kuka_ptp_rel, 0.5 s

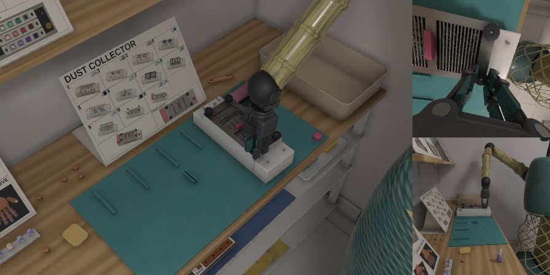R joints 128 28 38 128 -77 -47 0, 558 -101 106, 0 0 -100, -98 19 0, 22. Torso joints 643. Base. Camera 82 604 1124, 45 -47 -76, -73 -69 0

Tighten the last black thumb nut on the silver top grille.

PTP_REL {A1 3.95, A2 -5.10, A3 -5.18, A4 -0.09, A5 4.78, A6 6.07, A7 54.63}
GRIP(14.1)
